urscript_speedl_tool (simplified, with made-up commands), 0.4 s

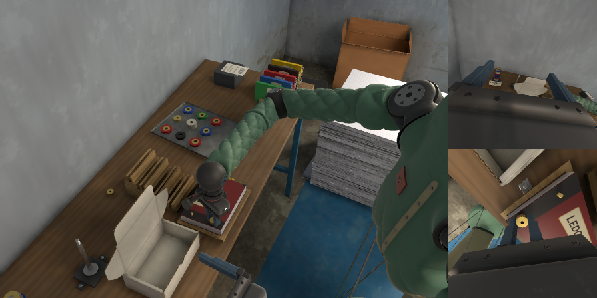R -43 1051 770, 0 100 0, -66 0 75, 23. L -68 609 307, -85 7 53, 52 -12 85, 110. Base. Camera 1116, -1 69 72, 100 1 0

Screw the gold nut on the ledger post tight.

right: speedl(in_tool([0.000, 0.000, 0.000, -0.01, 0.00, 2.09]), a=5)
right: rq_move(255)
left: speedl(in_tool([0.000, 0.000, 0.000, 0.00, 0.00, 0.00]), a=5)
left: rq_move(0)
set_base([0.000, 0.000, 0.000])
